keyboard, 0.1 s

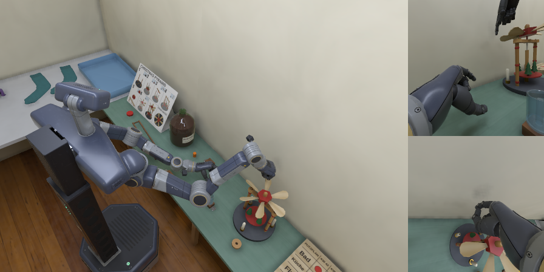R 332 1026 728, -11 99 8, 98 10 17, 0, tips 33 78 94, 29 110 121, 5 40 64, -10 37 59, -22 38 54. L 153 1232 838, 71 60 -37, -71 60 -37, 48, tips 15 -4 125, 15 -90 126, 6 -44 74, -10 -40 66, -21 -39 59. Base. Camera 1304, 5 73 68, 100 -6 0

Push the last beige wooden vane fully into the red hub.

R> r4 s3
